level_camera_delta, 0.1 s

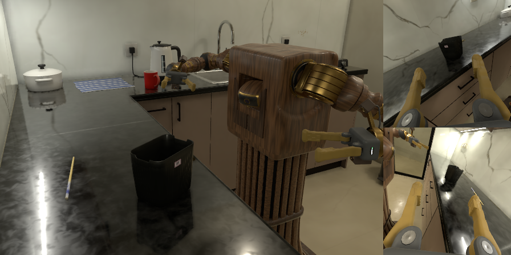R -50 282 1198, 14 8 -99, -98 -14 -15, 100. L 272 287 647, -99 8 9, 10 3 100, 100. Camera 1301, 0 35 93, 100 0 0

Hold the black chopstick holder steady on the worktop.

R500508500500500500500 L500508501500500500500
